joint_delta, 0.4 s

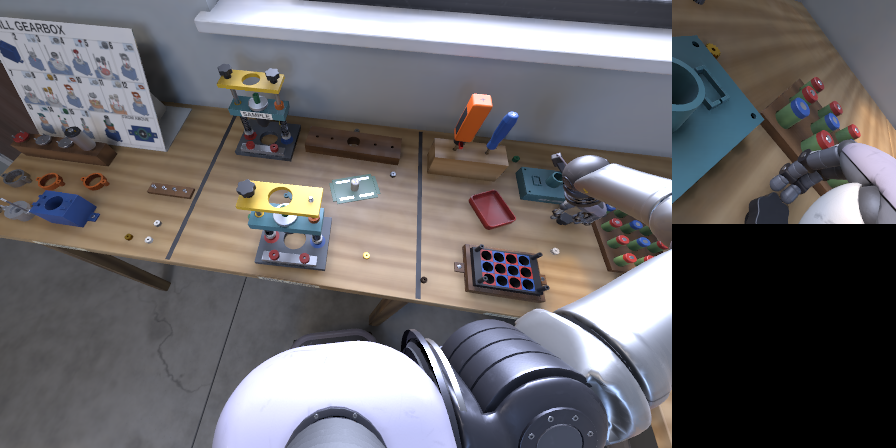R joints 124 72 12 70 76 59 -69, 373 -625 24, 0 0 -100, -25 -97 0, 41, tips 13 12 105, 20 66 105, 6 66 106, -8 34 56. Torso joints 812. Base. Head -6 63. Camera 113 -9 615, 45 -4 -89, -10 -99 0

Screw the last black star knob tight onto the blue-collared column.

R498499501499501500500487t500506500i500492500m500492500r500500500 B500500500 E500499
